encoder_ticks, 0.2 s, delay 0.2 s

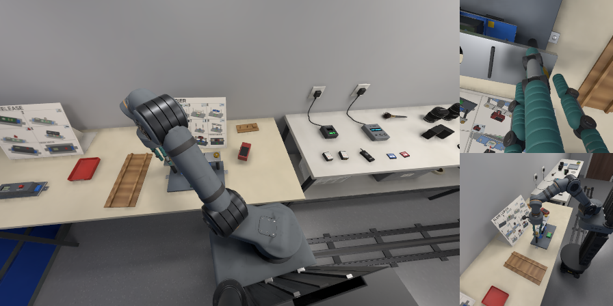R joints -61 30 35 85 -20 71 141, 490 349 149, 1 -1 -100, -77 64 -1, 44. Torso joints 795. Base. Head -13 54. Camera 12 152 760, 58 -14 -80, -23 -97 0
1353,2389,2442,3013,1817,2857,3657,44,795,0,0,2048,1896,2657

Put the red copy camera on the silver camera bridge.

1359,2382,2429,3005,1808,2883,3648,44,795,0,0,2048,1896,2657
